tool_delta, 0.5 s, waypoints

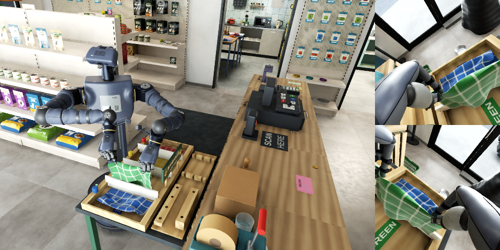R -315 744 943, 21 98 -2, -13 1 -99, 0, tips 14 43 125, 17 54 126, 7 45 63, -10 43 56, -22 42 51. L -163 750 884, -8 100 3, 33 0 94, 0, tips 8 -41 124, 18 -49 125, 6 -45 63, -10 -43 56, -22 -42 51. Base. Camera 929, 3 49 87, 100 -5 0

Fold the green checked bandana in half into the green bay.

R492529505499500500501t503526489i504473488m500500500r500500500l501499500 L500466507500500500500t509475490i503521489m500500500r500500500l500500500 B500500500
